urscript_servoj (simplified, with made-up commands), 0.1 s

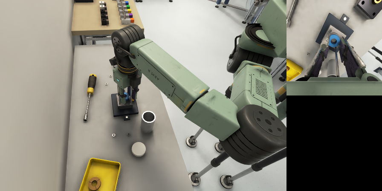R joints -75 99 81 117 77 94 -3, 637 115 71, 0 0 -100, -64 -77 1, 32. Torso joints 601. Base. Camera 575 513 584, 1 -63 -78, -99 -11 8
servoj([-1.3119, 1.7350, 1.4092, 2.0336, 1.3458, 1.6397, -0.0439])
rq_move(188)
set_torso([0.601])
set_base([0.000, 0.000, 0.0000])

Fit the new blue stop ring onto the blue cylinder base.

servoj([-1.3122, 1.7316, 1.4151, 2.0363, 1.3520, 1.6351, -0.0450])
rq_move(199)
